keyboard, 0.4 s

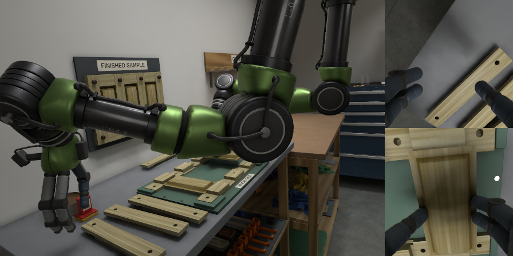R 82 269 906, 1 100 1, 56 -2 83, 54, tips 0 -35 145, 12 36 147, -12 36 147. L -242 227 447, 0 100 0, 2 0 100, 64, tips 0 41 146, 12 -40 146, -12 -40 147. Base. Camera 320, -2 19 98, 100 9 0

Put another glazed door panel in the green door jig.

R> f1 s1 x15
